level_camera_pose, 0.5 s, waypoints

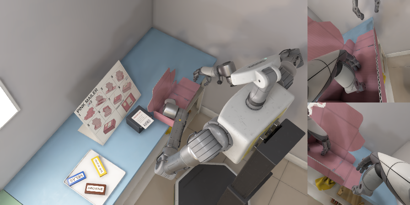R 305 1636 1163, -16 99 -1, -86 -14 50, 50, tips 13 18 134, 25 84 135, 7 83 135, -11 84 131. L 120 1728 1000, -1 100 1, -5 1 -100, 48, tips 14 -20 134, 25 -85 136, 7 -84 135, -12 -84 131. Base. Camera 2527, 1 85 53, 100 -1 0
R576909541484599499414486550050t500500500i500500500m500500500r500500500 L530932500499600501495501400048t500500500i500500500m500500500r500500500 B500500500

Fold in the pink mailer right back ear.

Ri500500501 L531935499500600500496500400053t499506500i500502500m499500500
